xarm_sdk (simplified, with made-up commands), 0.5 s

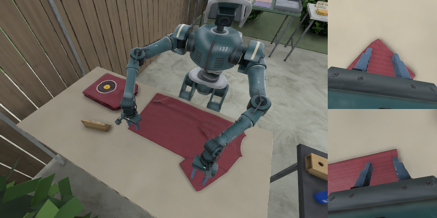R 586 -268 847, -1 1 -100, -1 -100 -1, 50. L 692 199 847, 43 1 -90, 0 -100 -1, 50. Base. Camera 978 138 1661, -57 -29 -77, -47 88 2
right.set_servo_cartesian([586.3, -267.8, 847.5, -179.2, 0.5, -0.7])
right.set_gripper_position(387)
left.set_servo_cartesian([691.8, 199.2, 847.3, -179.3, -25.2, -0.4])
left.set_gripper_position(383)
base.move(0.0, 0.0, 0.0)

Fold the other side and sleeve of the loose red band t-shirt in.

right.set_servo_cartesian([589.0, -268.1, 845.0, -179.3, 0.3, -0.7])
left.set_servo_cartesian([694.9, 199.3, 845.3, -179.2, -25.9, -0.5])
